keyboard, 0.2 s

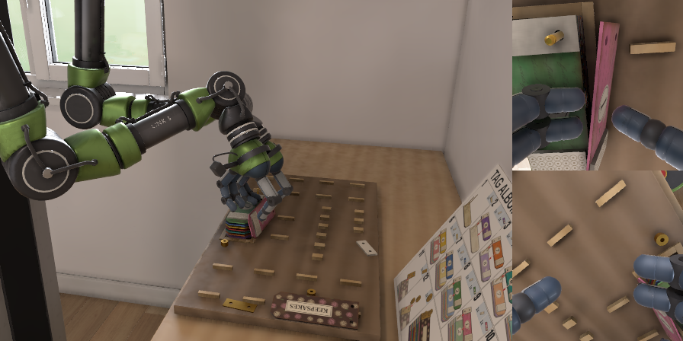R -9 451 901, 0 100 0, -71 0 70, 50, tips 0 -35 131, 12 33 132, -12 33 132. L 21 512 1072, 0 100 0, 94 0 -35, 19, tips 0 19 130, 12 -17 130, -12 -17 130. Base. Camera 583, 0 37 93, 100 -1 0

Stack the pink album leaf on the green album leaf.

L> f3 x2 thumb 0 -2 0 index 0 2 0 middle 0 2 0
